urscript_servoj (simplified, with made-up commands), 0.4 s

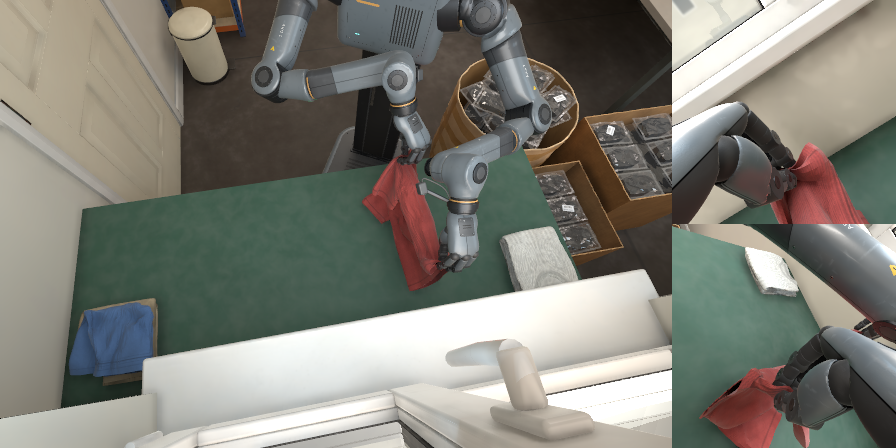R joints 55 19 -65 124 37 -90 37, 379 150 190, 7 -13 -99, 49 87 -8, 0, tips 15 44 121, 24 56 125, 6 56 124, -13 50 121. L joints 23 50 -24 111 13 -77 68, 645 308 193, 28 0 -96, -85 -46 -24, 0, tips 16 -40 122, 24 -53 125, 6 -51 125, -13 -48 121. Torso joints 645. Base. Camera 940 134 974, -36 -11 -93, -33 94 1
right: servoj([0.9636, 0.3284, -1.1346, 2.1687, 0.6497, -1.5660, 0.6463])
right: rq_move(255)
right: set_thumb([0.015, 0.044, 0.121])
right: set_index([0.024, 0.056, 0.125])
right: set_middle([0.006, 0.056, 0.124])
right: set_ring([-0.013, 0.050, 0.121])
left: servoj([0.3976, 0.8640, -0.4153, 1.9304, 0.2227, -1.3383, 1.1932])
left: rq_move(255)
left: set_thumb([0.016, -0.040, 0.122])
left: set_index([0.024, -0.053, 0.125])
left: set_middle([0.006, -0.051, 0.125])
left: set_ring([-0.013, -0.048, 0.121])
set_torso([0.645])
set_base([0.000, 0.000, 0.0000])

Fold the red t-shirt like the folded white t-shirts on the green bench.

right: servoj([1.0087, 0.1891, -1.2267, 2.0604, 0.5828, -1.5761, 0.7272])
right: set_thumb([0.021, 0.073, 0.105])
right: set_index([0.022, 0.035, 0.115])
right: set_middle([0.006, 0.044, 0.119])
right: set_ring([-0.013, 0.051, 0.121])
left: servoj([0.2651, 0.9394, -0.3171, 1.9720, 0.2994, -1.2633, 1.1646])
left: set_thumb([0.022, -0.073, 0.105])
left: set_index([0.022, -0.029, 0.113])
left: set_middle([0.006, -0.039, 0.119])
set_torso([0.644])
set_base([0.000, 0.000, 0.0004])
